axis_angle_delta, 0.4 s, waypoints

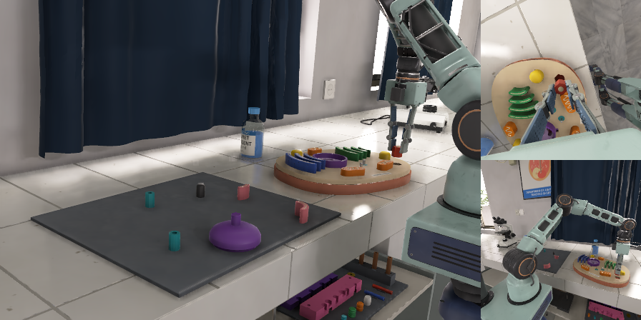R 379 -420 99, 0 1 -100, -99 11 1, 25. Base. Camera -204 952 400, 63 -73 -25, -75 -66 5

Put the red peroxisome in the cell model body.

position: 0.1 -0.7 -1.4; rotation: -0.91 -0.40 -0.14 0.5; gripper: 1.6
base: 0.0 0.0 0.0
